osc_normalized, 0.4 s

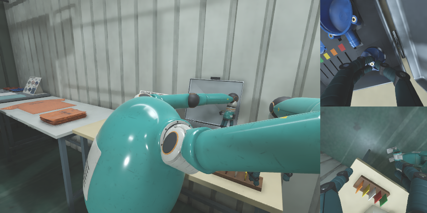R 328 -303 153, 0 0 -100, -96 28 0, 96, tips 0 -57 146, 12 56 147, -12 56 147. L 650 221 60, -15 -5 -99, 99 7 -15, 2, tips 0 10 145, 12 -8 146, -12 -10 147. Base. Camera -191 -605 511, 37 89 -25, 92 -38 1

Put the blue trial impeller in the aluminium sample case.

[0.000, 0.000, 0.000, 0.000, 0.000, 0.000, -0.53, 0.000, 0.000, 0.000, 0.000, 0.000, 0.000, 0.000, 0.000, 0.000, 0.007, 0.002, -0.048, -0.043, 0.006, -0.001, 1.00, 0.000, 0.000, 0.000, 0.000, 0.000, 0.000, 0.000, 0.000, 0.000, 0.000, 0.000, 0.000]
